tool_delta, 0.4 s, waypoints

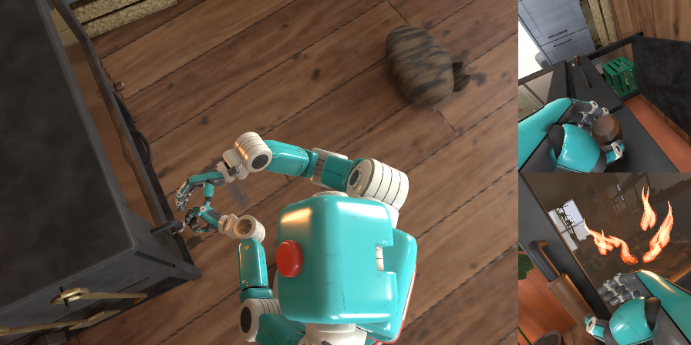R -131 818 155, -29 17 -94, -95 3 30, 24, tips 9 17 81, 13 51 82, 3 51 81, -8 53 80, -18 55 72. L -162 1073 168, -77 55 -34, 43 6 -90, 20, tips 9 -18 81, 16 -48 83, -2 -48 83, -9 -41 81, -18 -40 72. Camera 1515, 0 96 27, 100 0 0

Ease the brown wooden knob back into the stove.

R497487436500500500525t501483502i500511501m500510501r500508500l500506499 L486498518500500500486t508460467i497532483m505517493r501501499l500500500
